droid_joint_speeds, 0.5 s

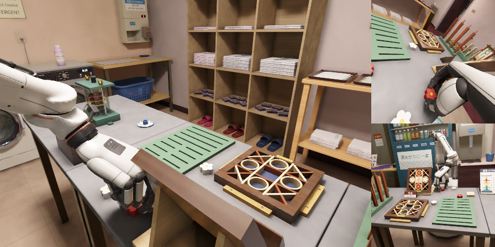R joints -30 -13 137 -63 70 89, 434 63 27, 0 0 -100, 59 -81 0, 29, tips 22 40 176, 33 89 178, 9 92 178, -14 57 87, -30 57 78. Torso joints 303. Base. Camera 237 -324 416, 64 65 -40, 71 -71 -2

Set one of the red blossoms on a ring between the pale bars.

[0.01, -0.12, -0.15, 0.02, 0.17, -0.31, 0.90, -0.001, 0.003, -0.001, 0.001, -0.002, 0.000, 0.000, -0.003, -0.002, -0.001, 0.003, -0.010, -0.002, 0.004, -0.010, 0.000, 0.000, 0.000, 0.000]
